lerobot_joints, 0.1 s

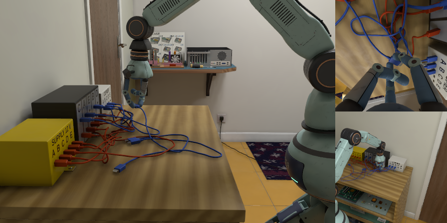R joints 13 27 86 4 53 33, 532 -127 897, 7 -1 -100, 67 -74 5, 22, tips 0 28 103, 14 4 149, -14 4 149. Torso joints 185. Base. Camera 405 944 1160, 2 -96 -26, -100 -2 -1
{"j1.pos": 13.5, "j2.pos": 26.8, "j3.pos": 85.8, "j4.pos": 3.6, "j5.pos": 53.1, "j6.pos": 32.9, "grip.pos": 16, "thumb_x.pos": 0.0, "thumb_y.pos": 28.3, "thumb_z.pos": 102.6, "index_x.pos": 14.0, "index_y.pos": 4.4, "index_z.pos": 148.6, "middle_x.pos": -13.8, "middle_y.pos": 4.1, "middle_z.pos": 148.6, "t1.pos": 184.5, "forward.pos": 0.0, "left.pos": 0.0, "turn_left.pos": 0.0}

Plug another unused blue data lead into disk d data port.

{"j1.pos": 13.0, "j2.pos": 28.2, "j3.pos": 81.5, "j4.pos": 5.5, "j5.pos": 54.1, "j6.pos": 16.5, "grip.pos": 5, "thumb_x.pos": 0.0, "thumb_y.pos": 28.2, "thumb_z.pos": 102.7, "index_x.pos": -0.9, "index_y.pos": 1.7, "index_z.pos": 142.5, "middle_x.pos": 0.9, "middle_y.pos": 2.4, "middle_z.pos": 142.4, "t1.pos": 184.5, "forward.pos": -0.1, "left.pos": 0.0, "turn_left.pos": 0.0}
